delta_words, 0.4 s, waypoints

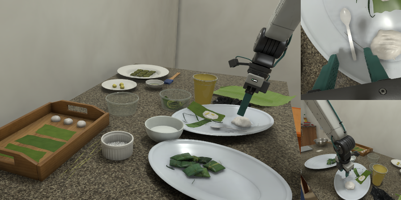R 303 367 869, -28 95 -12, 36 22 91, 44. Camera 446, 1 36 93, 100 -3 0

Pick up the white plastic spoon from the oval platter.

R down 52 near 11 close 21
